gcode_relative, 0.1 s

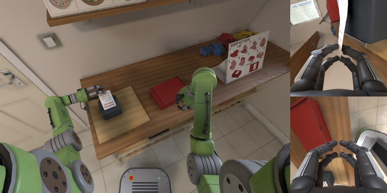R 462 -198 171, 20 5 -98, -95 -24 -21, 5, tips 18 -10 147, 18 10 147, -18 10 146, -18 -10 146. L 584 269 129, 50 -84 -21, 15 32 -93, 0, tips 18 6 146, 18 -6 147, -18 -5 146, -18 6 146. Base. Head 0 55. Camera 105 1 754, 57 0 -82, 0 -100 0

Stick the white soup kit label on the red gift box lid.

T1 G91 G1 X0.9 Y-0.8 Z-0.2 A0.0 B0.0 C0.0 S4.5
T2 G91 G1 X-0.1 Y-1.9 Z10.8 A0.3 B-0.5 C-0.2 S0.0
